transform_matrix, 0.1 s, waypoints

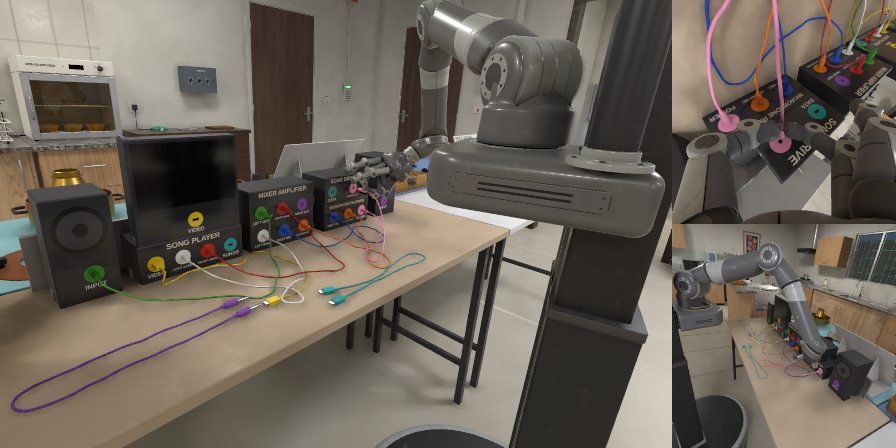R 532 -406 138, 64 44 -63, 19 71 68, 4, tips 0 -18 158, 30 94 176, 0 9 161, -30 94 177. Base. Camera -7 718 437, 47 -82 -32, -86 -51 4
matrix: -0.745 0.188 0.640 0.532 0.554 0.709 0.436 -0.406 -0.372 0.679 -0.633 0.138; gripper: 0.004; thumb: 0.000 -0.018 0.158; index: 0.030 0.094 0.176; middle: 0.000 0.009 0.161; ring: -0.030 0.094 0.177
base: 0.000 0.000 0.000

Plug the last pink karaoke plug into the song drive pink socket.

matrix: -0.747 0.186 0.639 0.546 0.551 0.710 0.438 -0.410 -0.373 0.679 -0.633 0.138; gripper: 0.000; thumb: 0.000 -0.006 0.151; index: 0.030 0.094 0.177; middle: 0.000 -0.007 0.151
